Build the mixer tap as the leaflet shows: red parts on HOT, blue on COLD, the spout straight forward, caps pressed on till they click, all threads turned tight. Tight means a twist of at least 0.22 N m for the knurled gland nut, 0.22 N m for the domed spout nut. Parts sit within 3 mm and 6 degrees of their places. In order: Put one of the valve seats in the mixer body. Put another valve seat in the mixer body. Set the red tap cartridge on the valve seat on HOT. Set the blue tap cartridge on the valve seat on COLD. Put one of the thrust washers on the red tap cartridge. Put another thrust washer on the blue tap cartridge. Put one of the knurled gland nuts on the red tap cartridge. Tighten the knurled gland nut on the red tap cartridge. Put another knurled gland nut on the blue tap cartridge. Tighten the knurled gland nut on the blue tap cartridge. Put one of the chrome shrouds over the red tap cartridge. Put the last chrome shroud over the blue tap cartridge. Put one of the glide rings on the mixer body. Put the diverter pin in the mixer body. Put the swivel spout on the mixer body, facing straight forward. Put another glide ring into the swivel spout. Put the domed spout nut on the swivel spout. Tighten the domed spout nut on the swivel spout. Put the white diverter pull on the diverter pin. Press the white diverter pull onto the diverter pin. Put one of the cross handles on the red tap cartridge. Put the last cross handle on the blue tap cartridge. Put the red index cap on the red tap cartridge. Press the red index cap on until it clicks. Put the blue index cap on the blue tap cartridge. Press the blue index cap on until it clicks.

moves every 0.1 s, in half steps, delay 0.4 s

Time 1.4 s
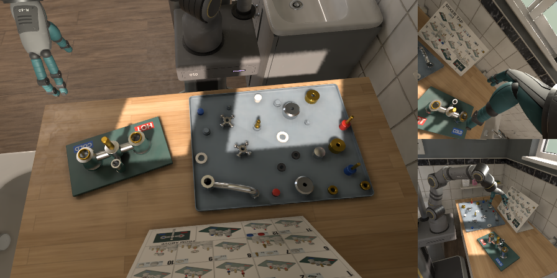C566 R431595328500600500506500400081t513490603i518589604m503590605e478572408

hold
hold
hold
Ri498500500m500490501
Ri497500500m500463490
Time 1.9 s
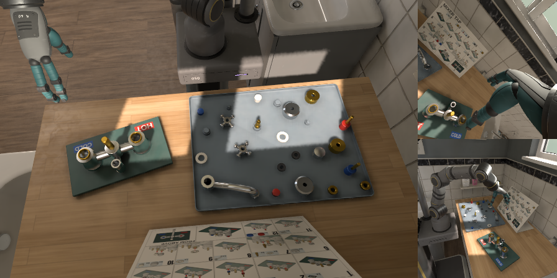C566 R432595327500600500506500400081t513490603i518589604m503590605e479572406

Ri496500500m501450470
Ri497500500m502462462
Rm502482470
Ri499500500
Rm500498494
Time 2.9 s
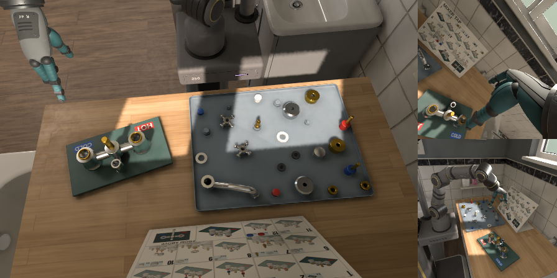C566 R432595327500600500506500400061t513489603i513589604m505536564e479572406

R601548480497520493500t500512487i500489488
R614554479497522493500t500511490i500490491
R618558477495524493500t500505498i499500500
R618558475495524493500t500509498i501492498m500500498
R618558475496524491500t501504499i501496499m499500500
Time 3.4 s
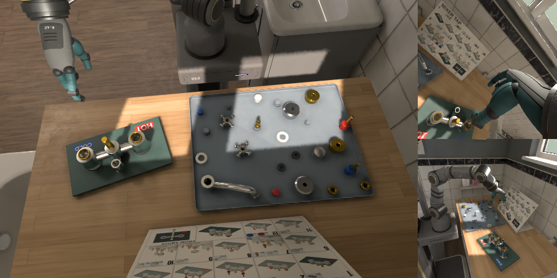C566 R444601324502600498499498400035t513507596i513571595m505537562e486570413

R616556475496524491500t500509497i501493498m500500499
R618558475496524491500t500498499i500499500m500500501
R618558475495524493500t500500499i501496499
R618558475495524493500t501507498i502489496m500500498
R618556475496524491500t500499500i500501500m500500501
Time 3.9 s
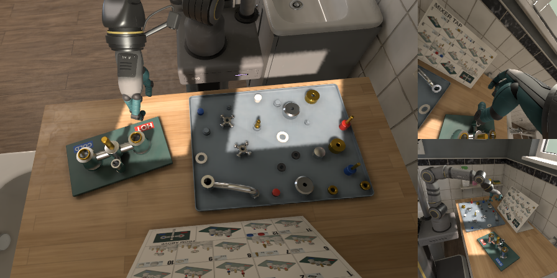C566 R471614319508600494480496402020t514517591i514562591m505537562e495569422

R619556474496524491500t500498501i499505501m500500501
R618558475496524491500
R618558475494524490500
R616558475494524490500
R619556474494526490500
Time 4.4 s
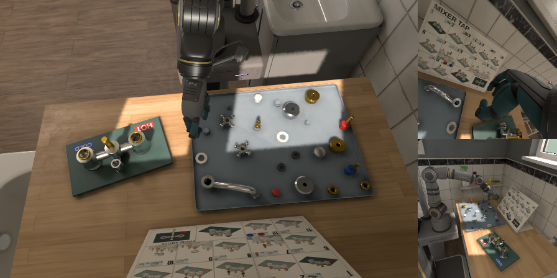C566 R498627313512599490462495408017t514518590i514559591m505537562e497569420

R617556473494526490500
R619556474494526490500
R618556475494524490500
R618558475494524490500e538556394
R616558475494524492500
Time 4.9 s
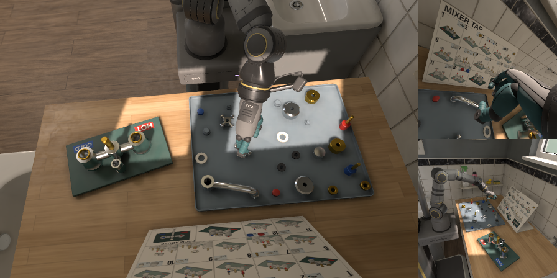C566 R525640308516598484445495417021t514516591i514563591m505537563e494571404

R616558475494524492500
R618558475494524490500
R618558477494524490500
R616562477494524490500
R603570480494524490500
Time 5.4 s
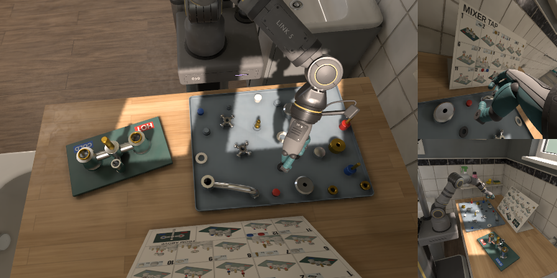C566 R552653301518596477430496429021t514516591i514563591m505537563e503584381

R582584484495522493500
R554586490495520493500
R528576494497514495500
R509552496497508495500
R502526498
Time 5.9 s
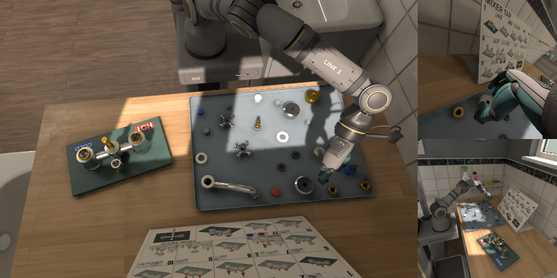C566 R576668296519594471418499443021t514516591i514563591m505537563e525607371

hold
R498500500
hold
hold
R498500498
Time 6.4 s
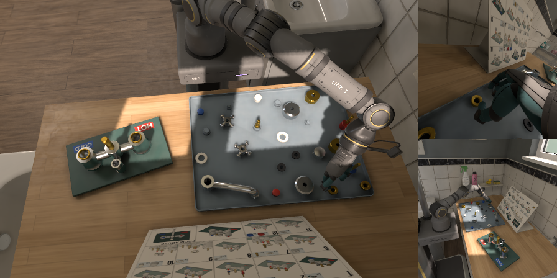C566 R580679296519593468414500449021t514516591i514563591m505537563e531617371

R499502496
R502504492
R502504490
R502504490
R502504492
R502504492
R501508496
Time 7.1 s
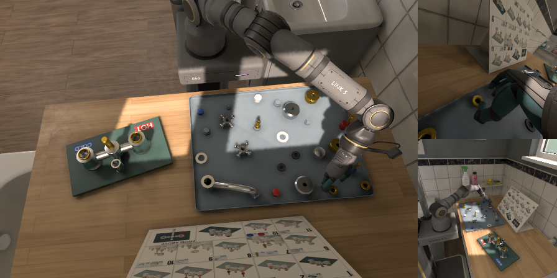C566 R581680295519593468414500449021t514516591i514563591m505537563e532619371

R498510498
R498510500
R498512500
R498510500
R498512500
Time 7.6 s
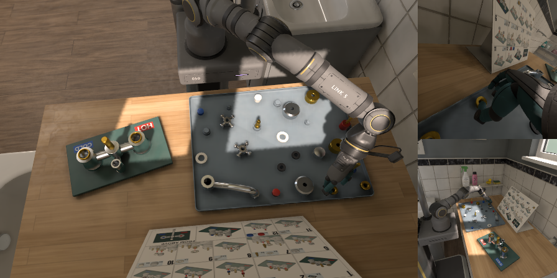C566 R581681293519593468414500449021t514516591i514563591m505537563e533622371

R498510500
R498510500
R498510500
R498512502
R498512502
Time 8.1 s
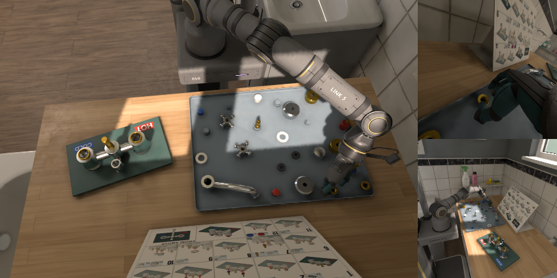C566 R581684293519593468414500449021t514516591i514563591m505537563e533624371

R498510502
R498508500
R498506500
R498504500
R498504500
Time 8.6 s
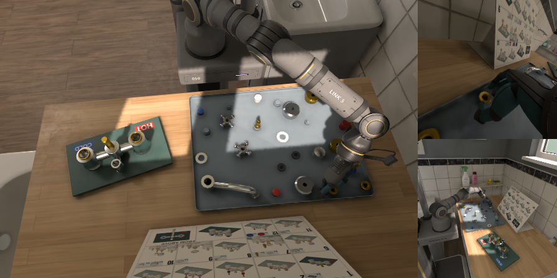C566 R581687293519593468414500449021t514516591i514563591m505537563e534625371

R498504500
R500506500
hold
R498498500
R498498500
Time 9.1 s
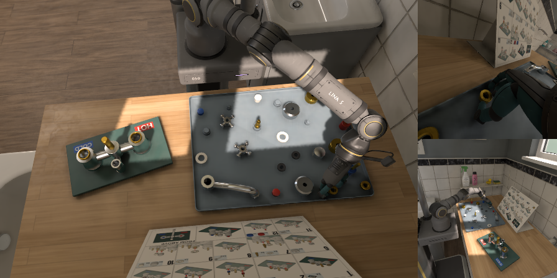C566 R581689293519593468414500449021t514516591i514563591m505537563e534626371

hold
Rt500499500
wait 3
R498494500
R498490500t500503500i500498500
Rt500505500i500495500
hold
Ri500496500
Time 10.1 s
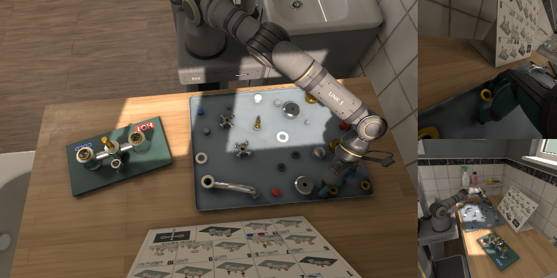C566 R581689293519593468414500449022t514516590i514563591m505537563e534626371

Rt500502500i500496500
Ri501496500
Rt501502500i501496500
Rt500499500i500499500
Rt500502499i500498499m500500498
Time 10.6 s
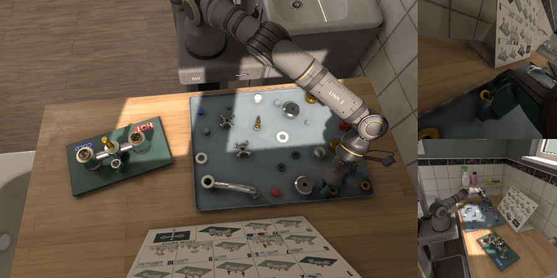C566 R581688293519593468414500449014t514520590i514558591m505537563e534625371

Rt500503499i500497499m500500497
Rt501505499i501496499
Rm500500497
Rt500504499m500500497
hold
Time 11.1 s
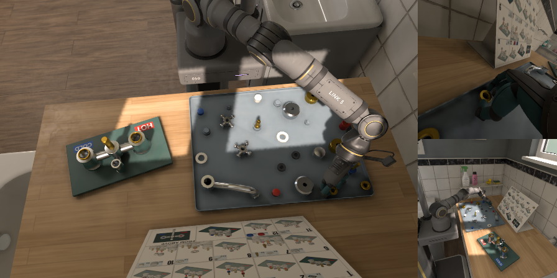C566 R581688293519593468414500449013t514521591i515555591m505537562e534625371

Rm500500497
hold
R498498500
R496484499
R492468498
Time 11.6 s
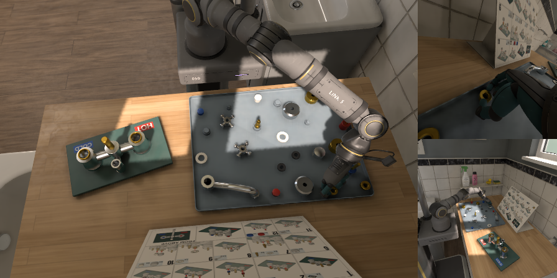C566 R581688293519593468414500449012t514522591i515555592m505537556e534625371

R476448497i500496498
R452438493t501502499i500497499
R419444488
R389460483m500500501
R373474482
R367478482t500503498i501496498e412428499
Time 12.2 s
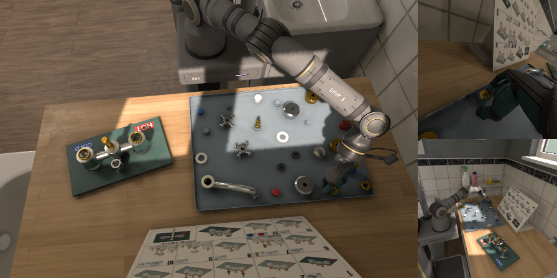C566 R579682293519593468414500449012t514522591i515555592m505537555e530617370

R364480484m500500499
R364480486t500504498i501495498m500501498
R363480490m500500498
R363480498m500501498
R365480508
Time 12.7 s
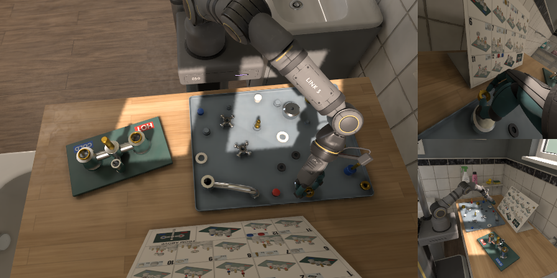C566 R554674289519593468414500449011t515522591i515555592m505537556e511599370

R365480517e439450542
R367480525e444452549
R369482534e450454556
R373484545
R375484554
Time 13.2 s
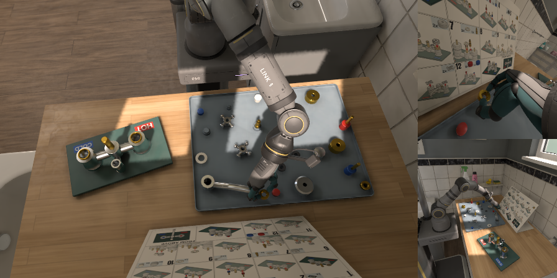C566 R524670289519593468414500449012t515522591i515555592m505538554e497586377

R380484561
R380484567
R384486570
R384486570
R384486570
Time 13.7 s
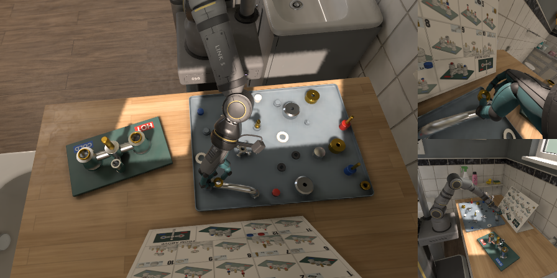C566 R495666298519593467414500449012t515522591i515555592m505538553e488576391

R384486570
R386486571
R390488568
R407490557
R426492545
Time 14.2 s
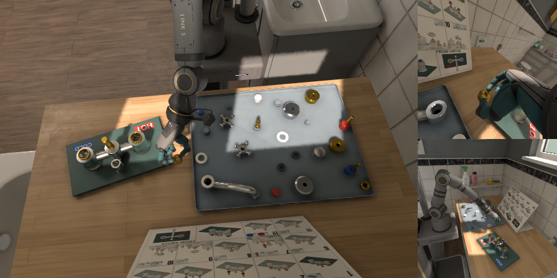C566 R469662314519593468414500449012t515523591i515555592m505538553e488571407

R443494534
R457506525t500503499m500500499
R469516518t500501499i500497498m500499500
R484516509m500499502
Rm500499503
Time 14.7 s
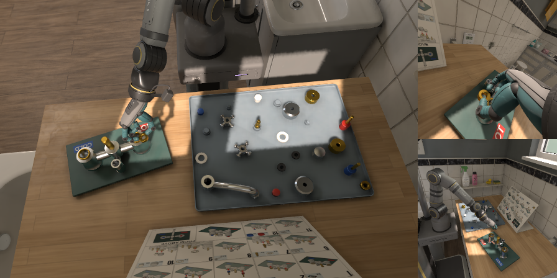C566 R448660327519592467414500449012t515523591i515555592m505538553e488570413

Ri500497499m500500503
hold
hold
hold
hold
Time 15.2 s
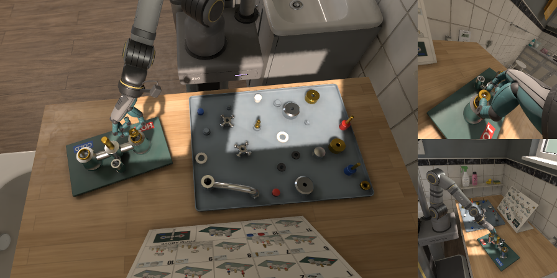C566 R443662331519593468414500449011t515522591i515555591m505537555e487570413

R497498497
hold
hold
hold
hold
R500504498
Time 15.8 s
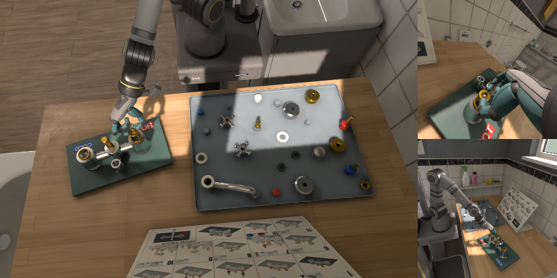C566 R443662330519593468414500449011t515522591i514555591m505537557e487570413

R498506498
R498508498
R498510500
R498512500e505502485
R498514500e510502482
R500512498e513502480
R500512498
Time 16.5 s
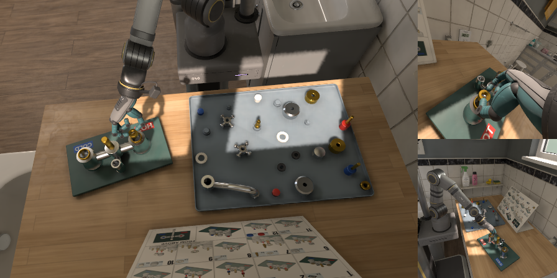C566 R442663330519593468414500449011t515522591i514555591m505537557e486570412

R498510498t499501500m500500501
R498510500
R498510500
R500510500
R500512498
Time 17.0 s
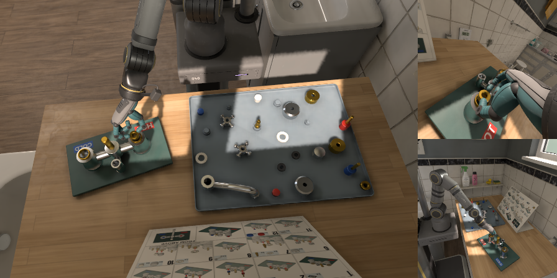C566 R443666330519593468414500449011t515522591i514555592m505537557e487570408

R500512498
hold
hold
R498500500
hold
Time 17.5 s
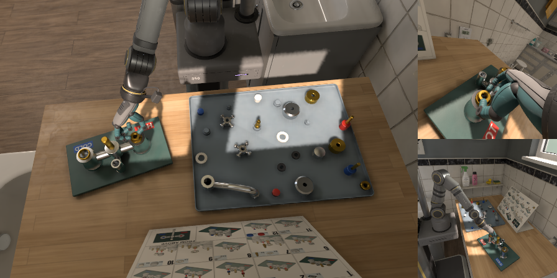C566 R443669330519593468414500449011t514522591i515555591m505537557e488571405

hold
Rt500501499i500498499
Ri500499500
Rt500499500i500501500
Rt500498500
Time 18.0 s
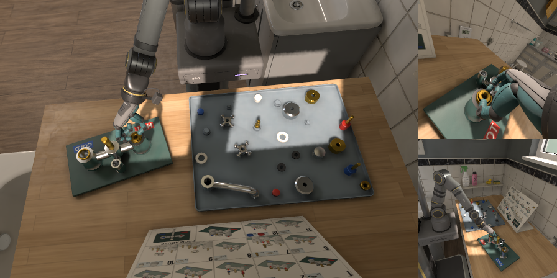C566 R442669330519593468414500449012t514522591i515555591m505537557e488571404

Rt500497500i500502500
Rt499494500i499507500m500500502
Rt500495500i499507500m500499503
Rm500499504
R500498498m500500503
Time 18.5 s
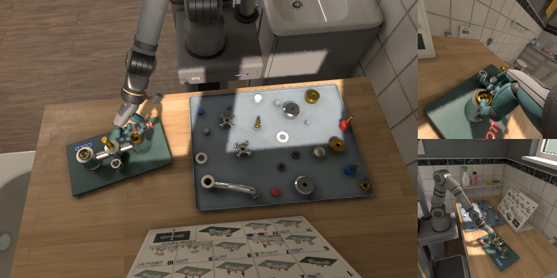C566 R442669330519593468414500449013t514521591i514555591m505537557e488571404

R500488498
R500476498
R500472500
R500472500
R500474500500502500500e489496528
